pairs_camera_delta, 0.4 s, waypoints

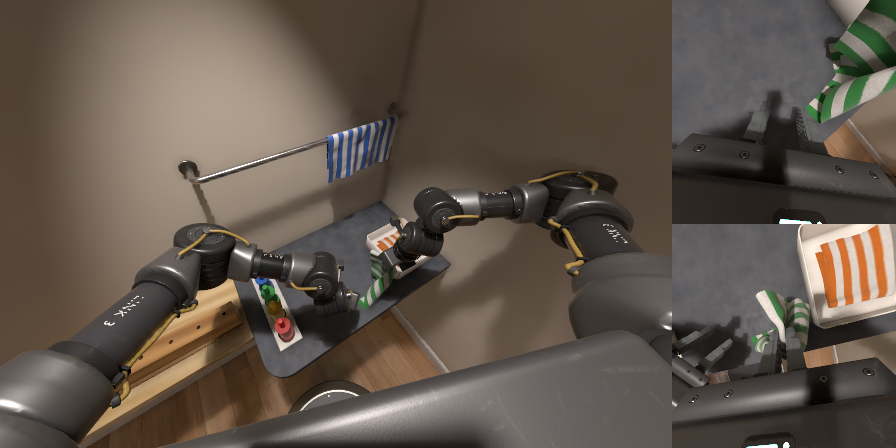R 161 118 701, -16 40 90, 87 -37 32, 8. L 25 224 728, 17 22 96, 94 26 -23, 36. Base. Head -11 49. Camera 772, 0 -66 -75

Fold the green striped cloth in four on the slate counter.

R: position x=+3 y=+3 z=-1 rotation rx=-0.6 ry=+0.0 rz=-0.1 grip=-4 | L: position x=+8 y=+11 z=+12 rotation rx=+0.5 ry=-1.5 rz=-1.7 | base forward=+0 left=+0 turn_left=+0.0
